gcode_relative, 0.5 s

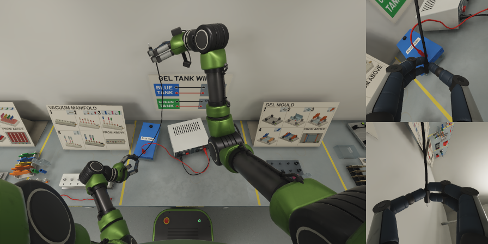R 633 116 1456, 5 92 -39, -96 15 24, 4, tips 0 -11 128, 12 9 130, -12 11 130. L 406 252 977, 72 -39 -58, -69 -51 -51, 5, tips 0 11 144, 12 -11 146, -12 -11 146. Base. Head 0 57. Camera 104 1 1828, 54 0 -84, 0 -100 0

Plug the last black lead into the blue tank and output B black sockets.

T1 G91 G1 X19.1 Y-59.9 Z18.6 A-7.5 B-3.2 C-7.6 S0.0
T2 G91 G1 X3.1 Y0.1 Z61.0 A-1.9 B-16.2 C-10.1 S0.0
